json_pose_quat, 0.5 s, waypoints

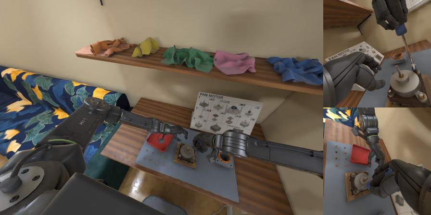R 403 -68 245, -7 -2 -100, 71 70 -6, 21, tips 12 22 104, 21 54 105, 5 57 105, -8 36 47, -18 35 43. L 478 13 151, -1 -51 -86, -53 73 -43, 26, tips 12 -20 104, 20 -59 106, 5 -58 105, -8 -34 55, -18 -33 50. Base. Camera 129 27 753, 66 23 -71, 33 -94 0
{"right": {"position": [0.403, -0.068, 0.245], "rotation": [0.027, -0.387, -0.921, 0.023], "gripper": 0.021, "thumb": [0.012, 0.022, 0.104], "index": [0.021, 0.054, 0.105], "middle": [0.005, 0.057, 0.105], "ring": [-0.008, 0.036, 0.047], "little": [-0.018, 0.035, 0.043]}, "left": {"position": [0.478, 0.013, 0.151], "rotation": [0.077, 0.267, -0.926, 0.256], "gripper": 0.026, "thumb": [0.012, -0.020, 0.104], "index": [0.020, -0.059, 0.106], "middle": [0.005, -0.058, 0.105], "ring": [-0.008, -0.034, 0.055], "little": [-0.018, -0.033, 0.050]}, "base": [0.000, 0.000, 0.000]}

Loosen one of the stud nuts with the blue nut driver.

{"right": {"position": [0.403, -0.069, 0.242], "rotation": [0.014, 0.173, -0.985, 0.027], "gripper": 0.007, "thumb": [0.014, 0.032, 0.102], "index": [0.020, 0.049, 0.104], "middle": [0.006, 0.050, 0.103], "ring": [-0.009, 0.035, 0.047]}, "left": {"rotation": [0.077, 0.268, -0.926, 0.255], "index": [0.020, -0.059, 0.105], "middle": [0.005, -0.059, 0.105], "ring": [-0.009, -0.034, 0.055], "little": [-0.018, -0.033, 0.049]}}
